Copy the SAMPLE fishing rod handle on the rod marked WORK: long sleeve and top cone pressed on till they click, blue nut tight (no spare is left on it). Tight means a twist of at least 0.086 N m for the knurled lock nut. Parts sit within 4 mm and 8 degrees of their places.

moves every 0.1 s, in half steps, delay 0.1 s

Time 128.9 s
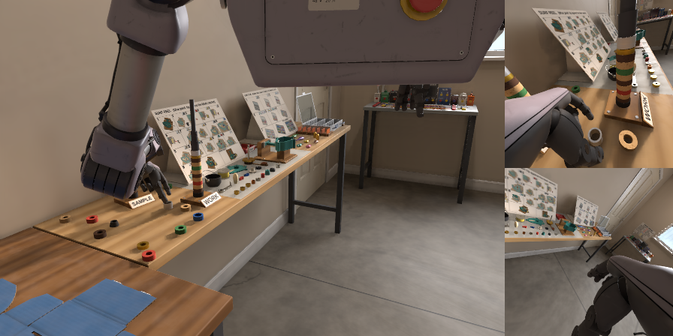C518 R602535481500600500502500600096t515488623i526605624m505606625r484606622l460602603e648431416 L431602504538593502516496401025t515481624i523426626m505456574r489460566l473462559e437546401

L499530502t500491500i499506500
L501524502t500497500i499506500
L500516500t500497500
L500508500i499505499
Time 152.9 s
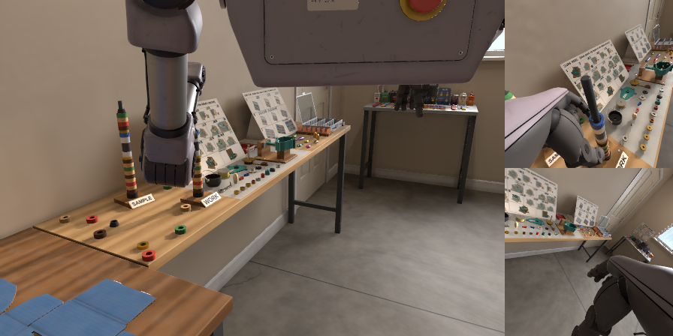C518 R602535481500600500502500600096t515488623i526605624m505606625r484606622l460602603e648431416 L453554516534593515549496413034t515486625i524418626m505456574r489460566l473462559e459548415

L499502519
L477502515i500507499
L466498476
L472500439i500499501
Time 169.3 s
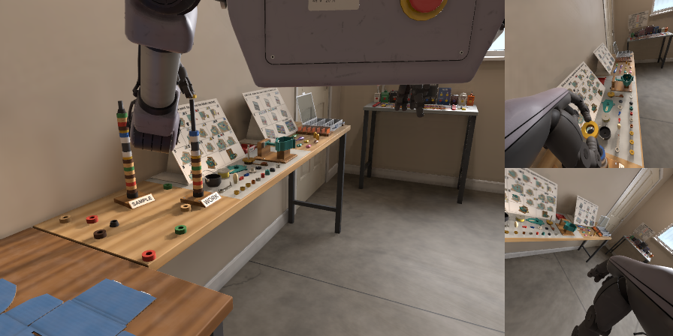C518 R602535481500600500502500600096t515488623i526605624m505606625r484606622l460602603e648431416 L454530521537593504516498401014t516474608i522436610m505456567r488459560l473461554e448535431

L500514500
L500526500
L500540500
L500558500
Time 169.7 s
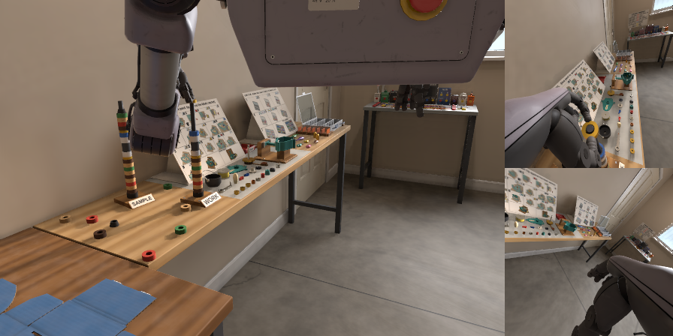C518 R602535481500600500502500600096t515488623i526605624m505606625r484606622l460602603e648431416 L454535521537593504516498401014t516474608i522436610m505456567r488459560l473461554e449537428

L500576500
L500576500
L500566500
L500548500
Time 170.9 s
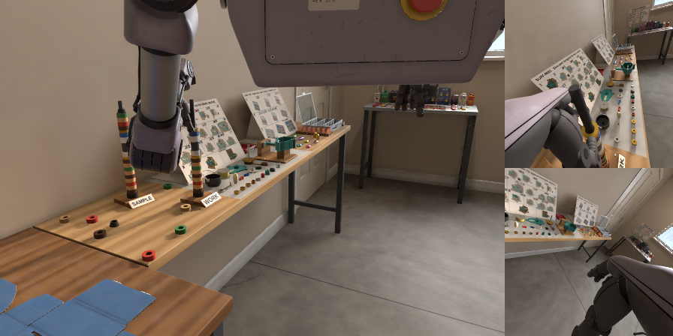C518 R602535481500600500502500600096t515488623i526605624m505606625r484606622l460602603e648431416 L454555521537593504516498401016t517475610i523434613m505456568r488459561l473461554e450543421

Lt499529515i503467513m500501505r500501504l500501503
Lt499530508i503470504m500500505r500501505l500501504
Lt500523501i502485499l500501504
Li501493498
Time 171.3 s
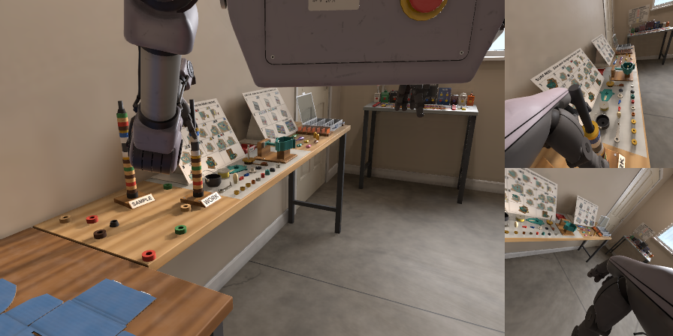C518 R602535481500600500502500600096t515488623i526605624m505606625r484606622l460602603e648431416 L454555521537593504516498401064t515507624i526399625m505457574r489460565l473463558e450543421

Lt500505499l500500501
hold
Li500499500
hold
L494502500t500497501i499508501
L485504500t500494501i499512501
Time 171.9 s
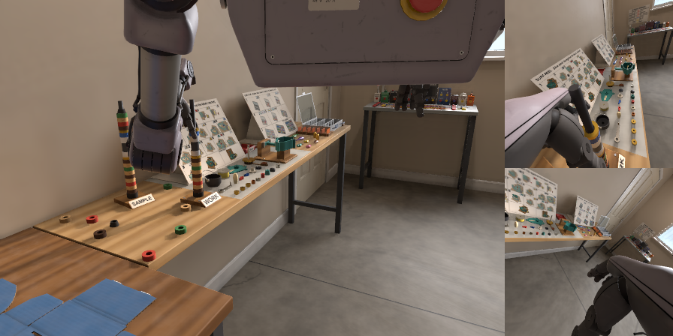C518 R602535481500600500502500600096t515488623i526605624m505606625r484606622l460602603e648431416 L454555521537593504516498401071t515512623i526395625m505457574r489460566l473463559e450543421

L467512495500504500500t500491501i499513500
L448520486500508500500t500489501i499511500
L434532471498514499500t499489500i499510500
L425538457498518499500t499489500i499506500
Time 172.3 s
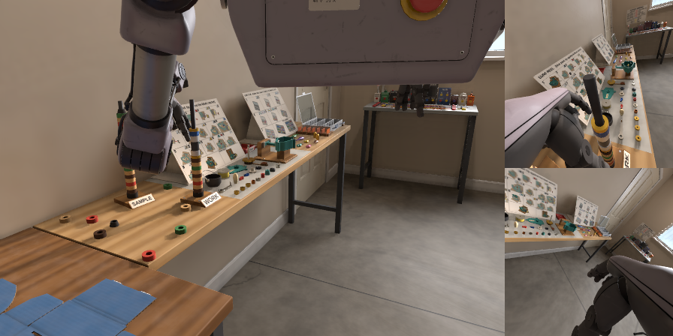C518 R602535481500600500502500600096t515488623i526605624m505606625r484606622l460602603e648431416 L445558519537593502512498401052t515501625i524412626m505457574r489460566l473463559e439541416

L426542446500520500500t500489500i500505500
L430546437500524500500t501498500i500504500
L437546433498524501500t500495500i499509500m500500498r500500498l500499498
L439544432498522501500t500500499i500501500m500499500r500500501l500499500
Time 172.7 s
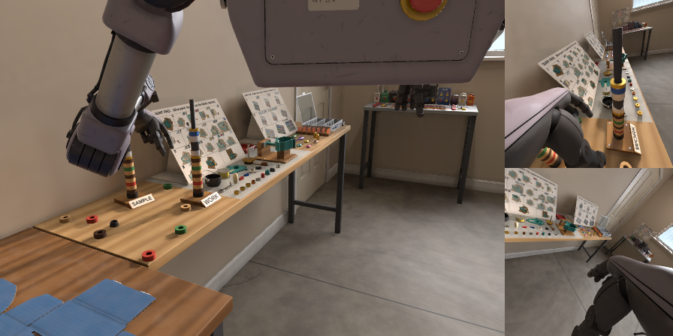C518 R602535481500600500502500600096t515488623i526605624m505606625r484606622l460602603e648431416 L430568506537593495495497400039t515492625i524419626m505457574r489460566l473463559e422536404

L442544427499518498500t500498500i500499500m500500501r500500501l500500501
L443546425499514498500t500501500i500498500m500500501r500500501
L446544426500510500500t500498500i500499500
L446544426
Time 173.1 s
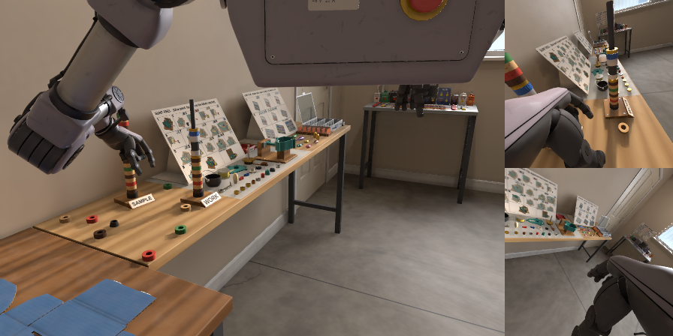C518 R602535481500600500502500600096t515488623i526605624m505606625r484606622l460602603e648431416 L417577491536593490483496402037t515490624i524420626m505456575r489460566l473462560e409528390

L446546426
L443546425
L446546426
L449544431
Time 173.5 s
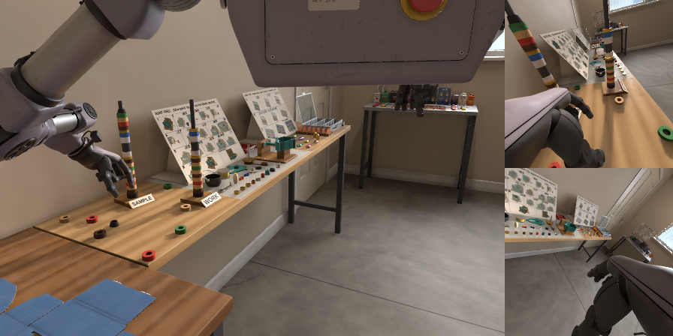C518 R602535481500600500502500600096t515488623i526605624m505606625r484606622l460602603e648431416 L405587475536593490482496402035t515488624i524419626m505456574r489460566l473462560e400519379

L456540442
L465536452
L473532464
L483526476
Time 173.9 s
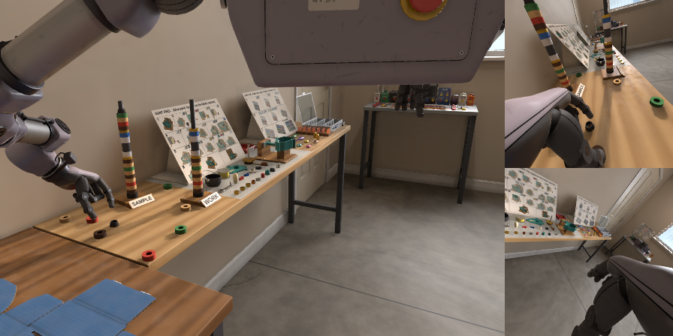C518 R602535481500600500502500600096t515488623i526605624m505606625r484606622l460602603e648431416 L397595463536593490482496402035t515488624i524419626m505456574r489460566l473462560e398515375

L492520488
L498518494
L500514500
L498508501
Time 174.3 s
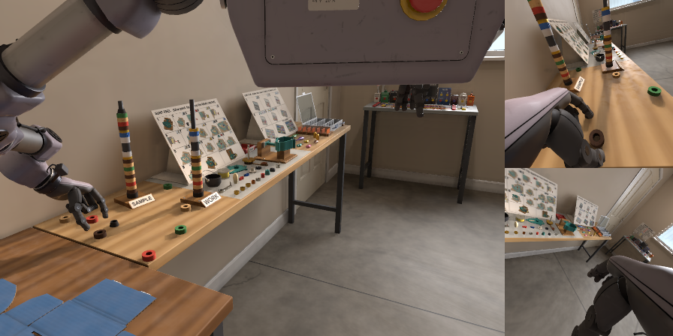C518 R602535481500600500502500600096t515488623i526605624m505606625r484606622l460602603e648431416 L395600460536593490482496402035t515488624i524419626m505456574r489460566l473462560e399518376

L500504500
hold
hold
hold
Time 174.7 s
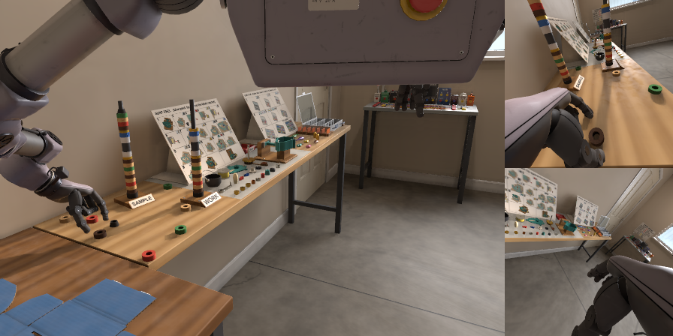C518 R602535481500600500502500600096t515488623i526605624m505606625r484606622l460602603e648431416 L395601460536593490482496402035t515488624i524419626m505456574r489460566l473462560e400518376

hold
L501510502t500497500i500503500
L503522503t500493500i499507500
L505530503t500490500i499510500
L503530503t500489500i499511500
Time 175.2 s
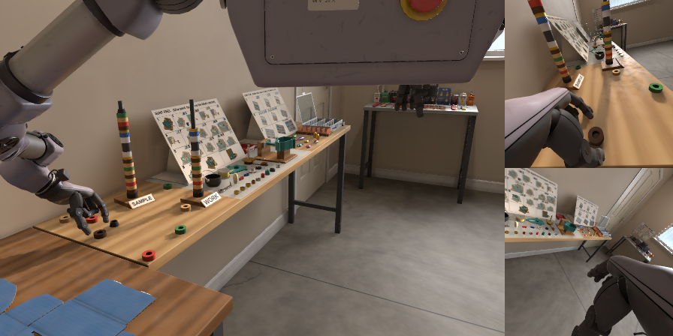C518 R602535481500600500502500600096t515488623i526605624m505606625r484606622l460602603e648431416 L395604461536593490482496402029t515484624i523424626m505456574r489460566l473462560e402522377

L501524502t500491500i500505500
L500516500t500498500i500505500
L500508500t500498500
Li500504499l500500499
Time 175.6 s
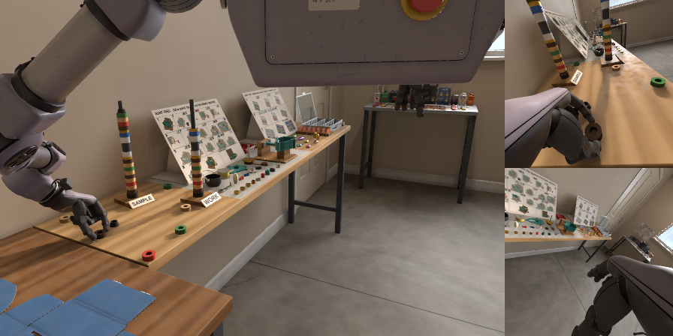C518 R602535481500600500502500600096t515488623i526605624m505606625r484606622l460602603e648431416 L395608461536593490482496402016t516476624i522432626m505456574r489460566l473462560e405525379

Lt500494499i500507498m500500498r500500498l500500498
Lt500490498i499510497m500500497r500500497l500500497
Lt500489497m500500497
L500494500500500500500i499510498m500500497r500500497l500500498
